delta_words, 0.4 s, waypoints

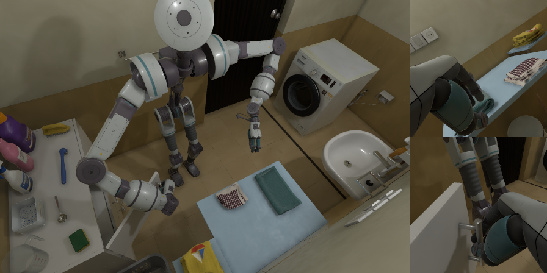R -203 1342 515, -52 82 24, 42 0 91, 0, tips 22 49 152, 30 67 154, 5 71 155. L 382 1143 717, 5 85 -52, -10 52 85, 24, tips 21 -36 153, 30 -80 154, 6 -81 154. Base. Camera 2055, 5 82 57, 100 -6 0

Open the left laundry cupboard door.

R right 59 down 1 near 45 tipnear 1 cw 10 tipright 1t502520492i499484493m501489496 L near 1t500500500i500499500 B500500500
